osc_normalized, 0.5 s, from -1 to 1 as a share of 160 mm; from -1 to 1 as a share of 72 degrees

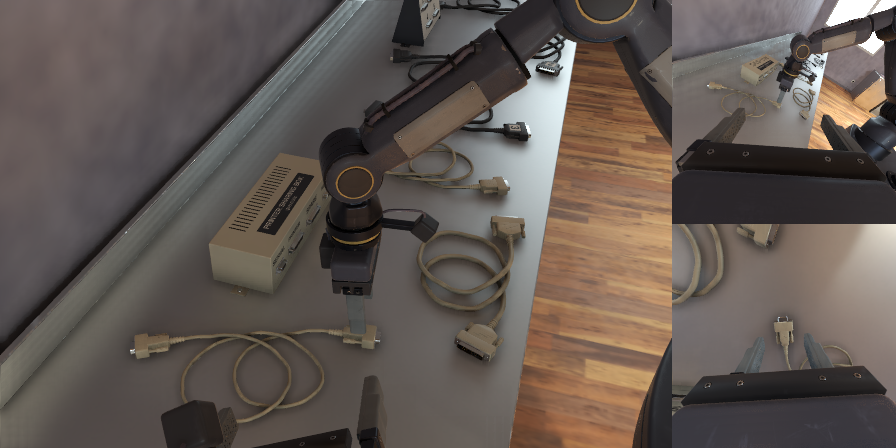R 531 -138 63, -9 -1 -100, -16 99 0, 56. L 485 194 274, 20 -92 -34, -89 -31 33, 110. Camera 352 499 711, 25 -75 -61, -95 -33 1

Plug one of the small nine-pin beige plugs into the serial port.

[-0.012, 0.002, -0.239, -0.007, 0.000, 0.000, 0.71, 0.000, 0.000, 0.000, 0.000, 0.000, 0.000, -1.00]
